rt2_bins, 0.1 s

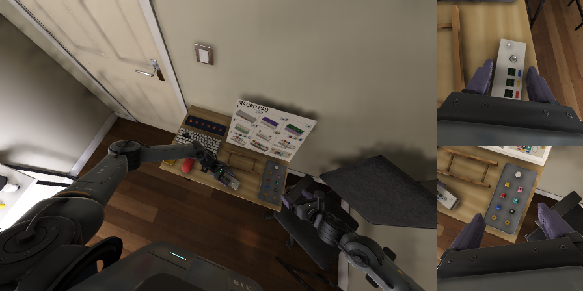R 361 -299 187, 51 30 -81, 51 -86 0, 94. L 351 5 40, -17 -68 -71, -97 25 -1, 60. Base. Camera 213 19 902, 34 12 -93, 34 -94 0

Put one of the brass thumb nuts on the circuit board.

0 127 135 120 123 136 128 109 128 128 140 130 129 132 92 128 128 128
